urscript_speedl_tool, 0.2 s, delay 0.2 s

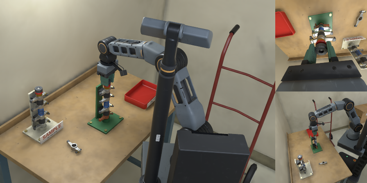R -66 947 1364, 1 100 0, -52 0 -85, 32. Base. Camera 1202, 5 59 81, 100 -8 0

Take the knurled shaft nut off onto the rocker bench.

speedl(in_tool([0.000, -0.001, -0.008, 0.00, 0.00, 0.00]), a=5)
rq_move(255)
set_base([0.000, 0.000, 0.00])
